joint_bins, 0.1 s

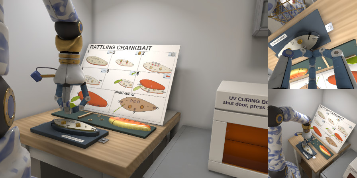R joints -3 11 -22 122 5 49 -10, 403 -106 45, -1 0 -100, 98 -21 -1, 2, tips 0 -8 133, 8 5 133, -8 4 132. Torso joints 449. Camera -202 -135 229, 95 -26 -18, -26 -97 4

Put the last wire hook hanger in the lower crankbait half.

132 124 131 134 126 127 95 0 128 128 128 128 128 128 128 128 128 128
